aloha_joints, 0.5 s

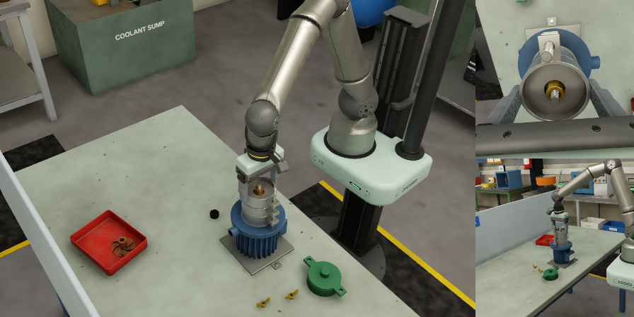R joints 24 19 39 108 -14 58 -65, 495 64 219, 0 0 -100, 100 -7 0, 86. Torso joints 461. Base. Camera 1121 710 1117, -49 -57 -66, -76 65 1
[0.425, 0.331, 0.681, 1.877, -0.246, 1.020, -1.142, 0.78, 0.461, 0.000, 0.000, 0.000]

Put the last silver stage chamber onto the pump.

[0.422, 0.335, 0.679, 1.880, -0.249, 1.014, -1.138, 0.94, 0.461, 0.000, 0.000, 0.000]
